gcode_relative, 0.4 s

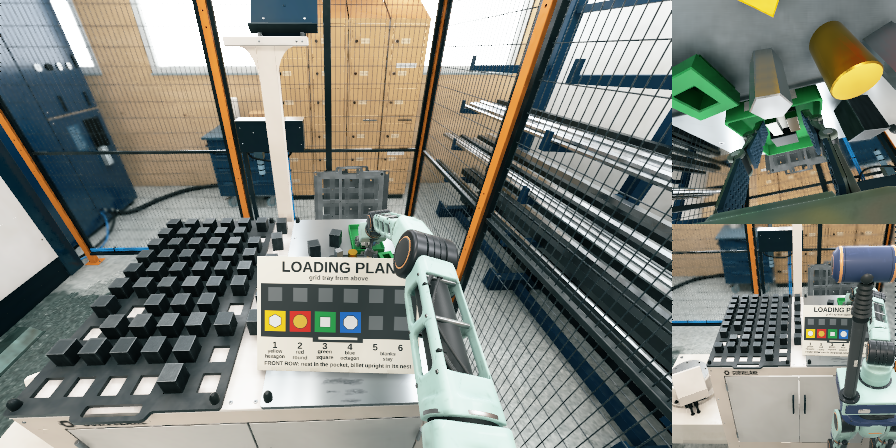R 889 -38 47, 63 1 -77, -2 100 -1, 57. Base. Camera 9 131 708, 84 -4 -54, -5 -100 0

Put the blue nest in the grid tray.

G91 G1 X-1.0 Y0.2 Z23.6
